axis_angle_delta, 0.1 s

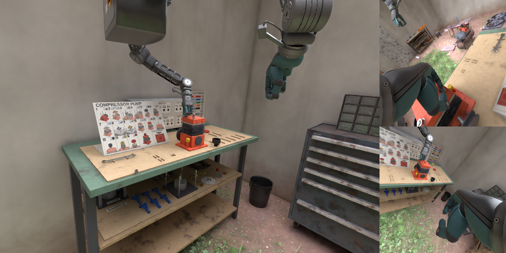R 295 -379 382, 0 1 -100, 65 76 0, 7, tips 17 31 106, 18 62 107, 7 44 74, -10 40 66. L 376 285 198, -1 1 -100, 26 97 1, 6, tips 18 -31 106, 18 -62 108, 6 -43 73, -10 -40 65. Base. Camera -175 -735 425, 49 84 -24, 87 -49 6

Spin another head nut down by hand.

right position: 0.0 0.0 0.0; gripper: 0.6; thumb: 0.0 0.0 0.0; index: 0.0 0.0 0.0; middle: 0.0 0.0 -0.1; ring: 0.0 0.0 0.0
left position: -0.1 0.0 -0.1; rotation: -0.01 -0.02 1.00 27.4; gripper: 0.6; thumb: 0.0 0.0 0.0; index: 0.0 0.1 0.0; middle: 0.0 0.0 0.0; ring: 0.0 0.0 0.0
base: 0.0 0.0 0.0
